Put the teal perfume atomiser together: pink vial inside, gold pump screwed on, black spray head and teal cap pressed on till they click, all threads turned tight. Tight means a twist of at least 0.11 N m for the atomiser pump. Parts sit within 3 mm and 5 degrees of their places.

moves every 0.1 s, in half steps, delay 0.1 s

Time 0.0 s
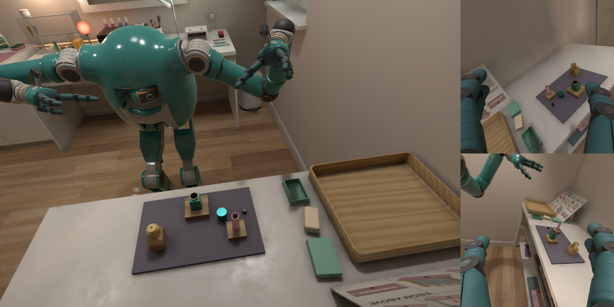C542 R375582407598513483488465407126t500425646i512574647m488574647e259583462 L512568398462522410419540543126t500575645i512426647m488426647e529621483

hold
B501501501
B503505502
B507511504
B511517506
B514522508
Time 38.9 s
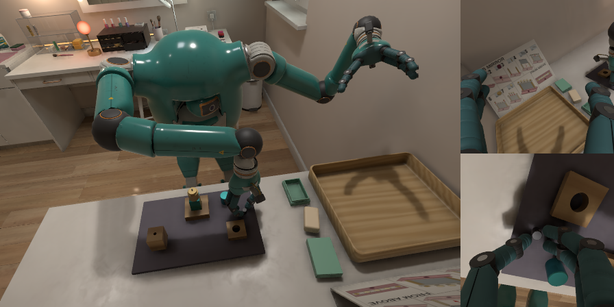C542 R497643351495600497415494448013t500484645i512515646m488515646e426574357 L580568387475522406414540532126t500575645i512426647m488426647e585621474

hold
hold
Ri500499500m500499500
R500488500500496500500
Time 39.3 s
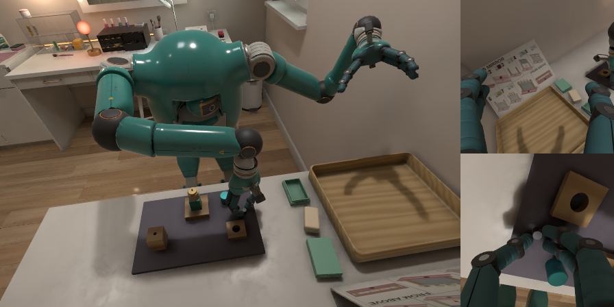C542 R497643351495600497415494448011t500486645i512515646m488514646e426574357 L580568387475522406414540532126t500575645i512426647m488426647e585621474

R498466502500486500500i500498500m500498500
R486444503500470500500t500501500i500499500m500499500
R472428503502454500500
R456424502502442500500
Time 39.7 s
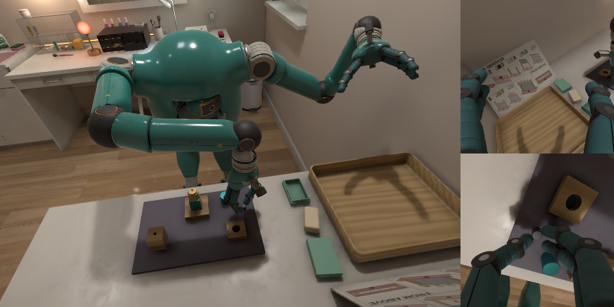C542 R497638352495600497419494442010t500486645i512514647m488513646e424571356 L580568387475522406414540532126t500575645i512426647m488426647e585621474

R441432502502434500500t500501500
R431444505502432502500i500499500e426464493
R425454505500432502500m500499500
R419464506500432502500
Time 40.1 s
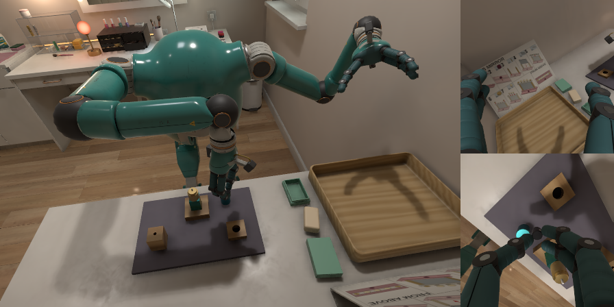C542 R484621352498600495458495409009t500487645i512514647m488513646e410563354 L580568387475522406414540532126t500575645i512426647m488426647e585621474

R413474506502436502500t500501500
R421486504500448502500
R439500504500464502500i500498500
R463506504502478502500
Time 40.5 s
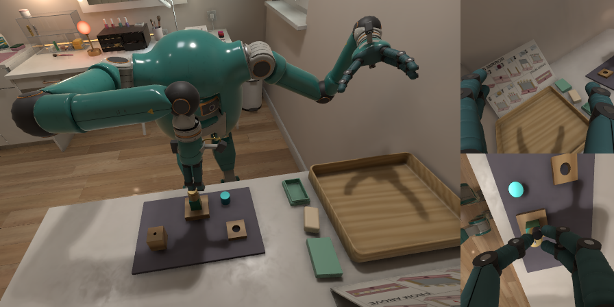C542 R466615353500600494503494400009t500487645i512514647m488512646e391560355 L580568387475522406414540532126t500575645i512426647m488426647e585621474

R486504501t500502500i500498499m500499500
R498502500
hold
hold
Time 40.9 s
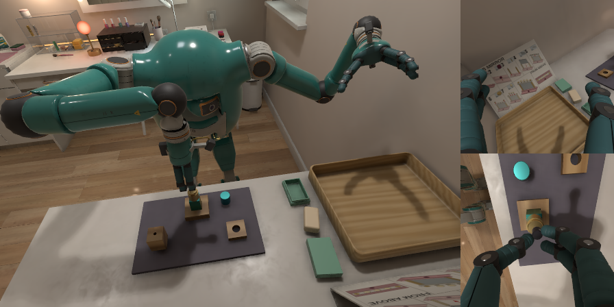C542 R461616354500600494513494401008t500487646i512513647m488512646e386561355 L580568387475522406414540532126t500575645i512426647m488426647e585621474

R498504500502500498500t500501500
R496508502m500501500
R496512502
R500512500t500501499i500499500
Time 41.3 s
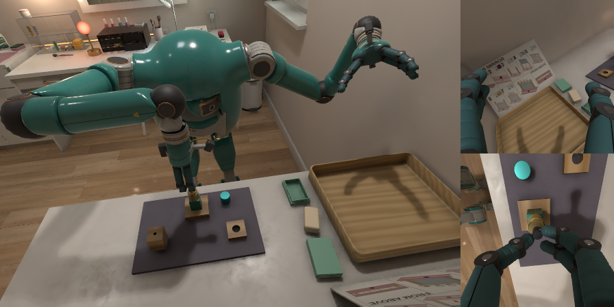C542 R461617354501600495513495401008t500487646i512513647m488511646e386562355 L580568387475522406414540532126t500575645i512426647m488426647e585621474

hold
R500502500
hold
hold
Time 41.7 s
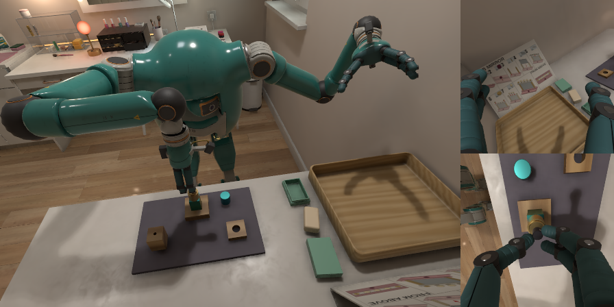C542 R461618354501600495513495401008t500487645i512514647m488512646e386562355 L580568387475522406414540532126t500575645i512426647m488426647e585621474

hold
Ri500499500
R500502500t500499500i500501500m500501500
Rt500498500i500502500m500502500
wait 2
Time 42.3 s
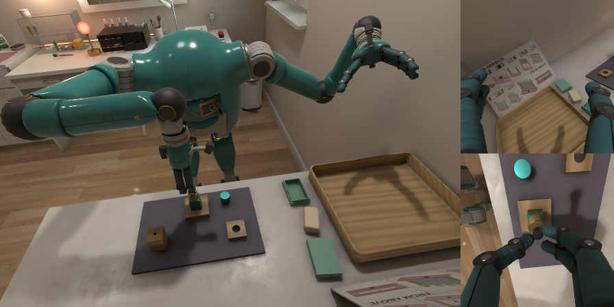C542 R461618354501600495513495401010t500487645i512515647m488513646e386563355 L580568387475522406414540532126t500575645i512426647m488426647e585621474

Rt500499500i500499500
hold
hold
Rt500491500i500508500m500509500
Rt500483500i500516500m500517500
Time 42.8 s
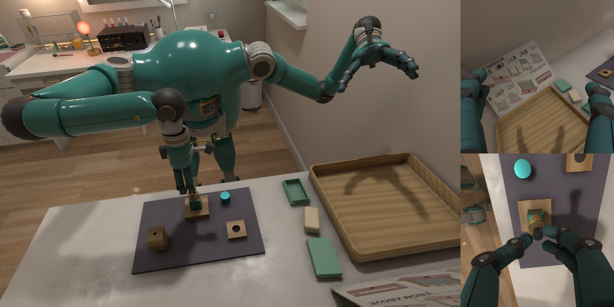C542 R461618354501600495513495401012t500485645i512515647m488514646e386563355 L580568387475522406414540532126t500575645i512426647m488426647e585621474

Rt500480500i500520500m500520500
hold
hold
hold
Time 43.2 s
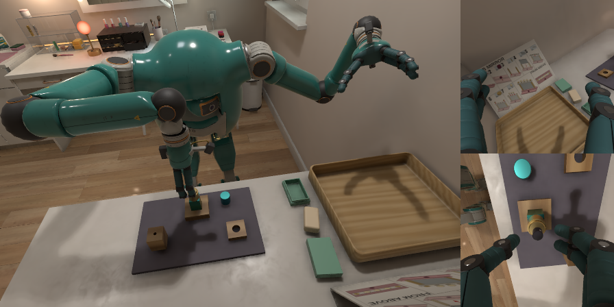C542 R461618354501600495513495401045t500468646i512531647m488530647e386563355 L580568387475522406414540532126t500575645i512426647m488426647e585621474

hold
hold
R502510500504500500500t500492500i500508500m500508500
R508528501510502503500t500484500i500515500m500516500
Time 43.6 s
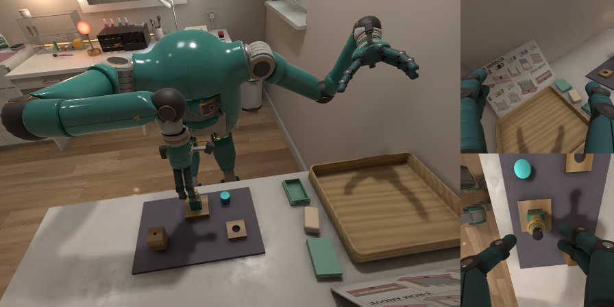C542 R461618354501600496513495401055t500463645i512536647m488535647e386563355 L580568387475522406414540532126t500575645i512426647m488426647e585621474

R510546501510502503500t500486500
R506558501
R500564500
R500566500e500528498
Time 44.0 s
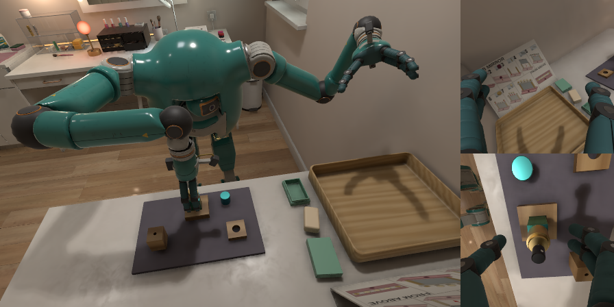C542 R462629354499600501512501401084t500449646i512550647m488550647e388568354 L580568387475522406414540532126t500575645i512426647m488426647e585621474

R500556500
R500540500
R500524500
R500510500
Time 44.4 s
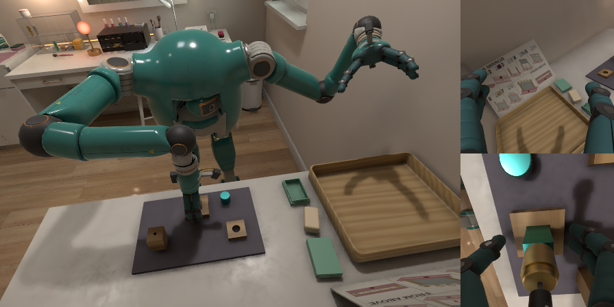C542 R462640354499600501512501401085t500448646i512550647m488551647e388574354 L580568387475522406414540532126t500575645i512426647m488426647e585621474

hold
hold
R500502498
R500506496
R500508498
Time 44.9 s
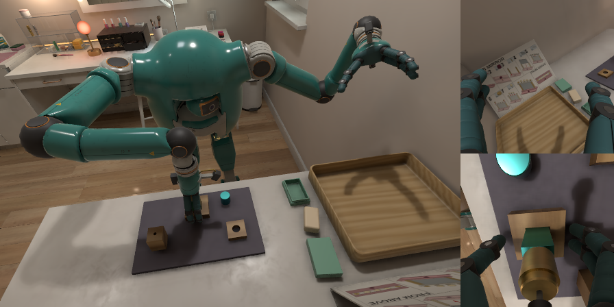C542 R462641354500600501512501401085t500448646i512550647m488551647e388575354 L580568387475522406414540532126t500575645i512426647m488426647e585621474

R500510500
R500518500
R498524500
R498532502
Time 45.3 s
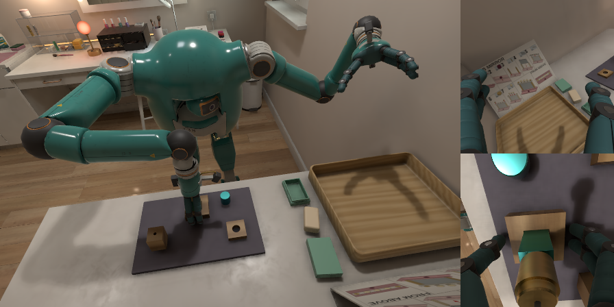C542 R463643354500600500512500401085t500448646i512550647m488551647e388576354 L580568387475522406414540532126t500575645i512426647m488426647e585621474

R498536502
R498532502502498502500i500501500
R498530502
R500502498500500500500t500502500i500499500m500499500
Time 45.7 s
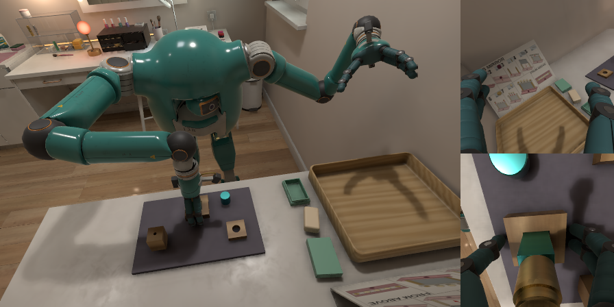C542 R463644354501600500513500401086t500448645i512550647m488551647e388577354 L580568387475522406414540532126t500575645i512426647m488426647e585621474

Ri500499500
hold
R500504500m500499500
hold
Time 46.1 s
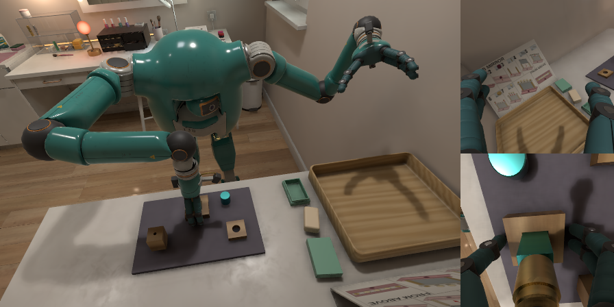C542 R463643353501600500512499401083t500449645i512550647m488550647e388577354 L580568387475522406414540532126t500575645i512426647m488426647e585621474

hold
R498500502502500502500t500498500i500501500m500501500
R496496504504500504500
R498492502
R500488500
